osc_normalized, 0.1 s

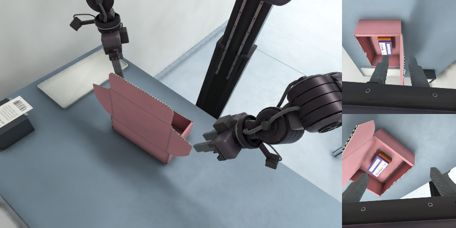R 424 -236 220, 1 25 -97, -75 -64 -17, 109. L 518 111 230, -1 -53 -85, 99 -10 5, 35. Base. Camera 853 140 732, -57 -23 -79, -52 84 13

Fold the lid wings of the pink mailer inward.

[0.058, -0.057, 0.038, 0.082, 0.088, -0.161, -0.98, 0.009, -0.004, 0.000, -0.007, 0.014, 0.012, 0.36, 0.000, 0.000, 0.000]
